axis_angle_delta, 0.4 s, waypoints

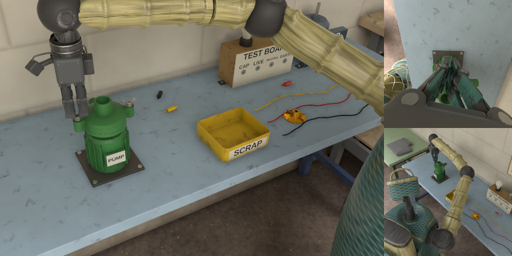R 768 279 971, 0 0 -100, 80 -60 0, 3. Camera 108 717 1519, 47 -63 -62, -78 -63 5

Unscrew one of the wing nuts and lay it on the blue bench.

position: 0.2 -0.2 0.1; rotation: 0.02 0.03 1.00 1.6; gripper: 2.1
